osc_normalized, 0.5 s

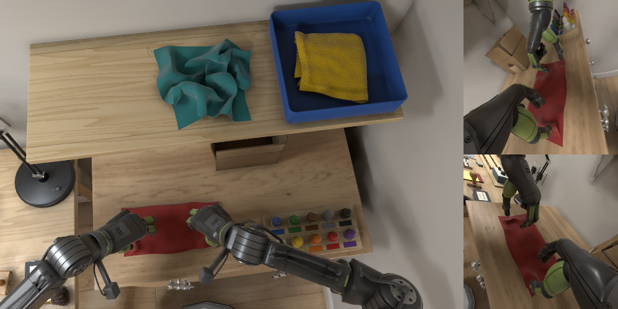R 420 -119 37, -6 11 -99, 86 52 0, 44, tips 15 17 125, 23 76 125, 6 77 125, -10 40 66, -21 39 60. L 443 38 38, 1 -1 -100, -47 88 -1, 44, tips 15 -17 125, 24 -76 126, 7 -76 125, -10 -40 66, -21 -40 59. Base. Camera 277 -144 1044, 31 -8 -95, -22 -98 1

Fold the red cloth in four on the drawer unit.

[-0.010, -0.018, 0.024, 0.000, 0.000, 0.000, 0.08, 0.000, 0.000, 0.000, 0.000, 0.000, 0.000, 0.000, 0.000, 0.000, 0.000, 0.000, 0.000, 0.000, 0.000, 0.000, -0.005, 0.028, 0.020, 0.000, 0.000, 0.000, 0.08, 0.000, 0.000, 0.000, 0.000, 0.000, 0.000, 0.000, 0.000, 0.000, 0.000, 0.000, 0.000, -0.002, 0.007, 0.004, 0.000, 0.000, 0.000]
